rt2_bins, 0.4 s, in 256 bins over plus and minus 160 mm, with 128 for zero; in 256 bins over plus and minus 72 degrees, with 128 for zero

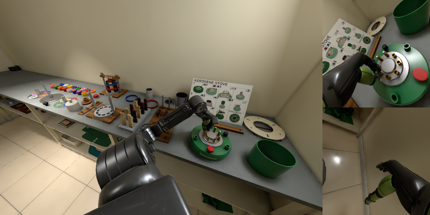R 224 -325 511, -10 -20 -97, 99 7 -12, 96, tips 15 -12 123, 21 106 124, 4 106 125, -13 107 122, -28 104 102. L 480 390 971, 0 3 -100, -100 -2 -1, 4, tips 15 -36 124, 23 -55 125, 6 -55 126, -10 -43 56, -22 -41 51. Base. Head 66 35. Camera 56 82 1437, 33 75 -57, 92 -40 0

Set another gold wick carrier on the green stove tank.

0 128 128 128 128 128 128 0 128 128 128 128 128 128 128 128 128 128 128 128 128 128 128 128 128 129 128 128 128 226 129 138 130 129 122 128 128 120 130 128 128 128 128 128 128 128 128 128 128 128
